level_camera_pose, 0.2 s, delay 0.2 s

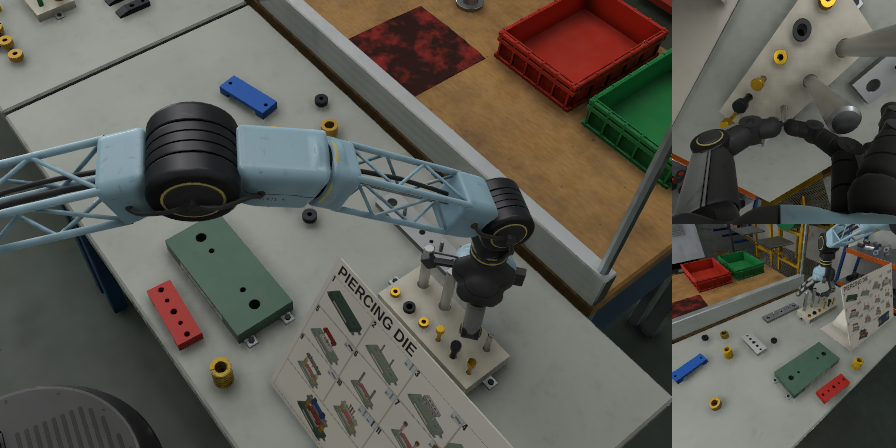R 242 1189 684, -1 100 -3, 24 4 97, 2, tips 0 -16 158, 30 123 158, 0 10 160, -30 123 158. Base. Camera 2118, 0 80 59, 100 0 0
R560797421499600497524504597002t500500500i500500500m500500500r500500500 B500500500

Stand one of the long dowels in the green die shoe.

R560791421499600497524504597000t500505497i500487510m500492496r500487510
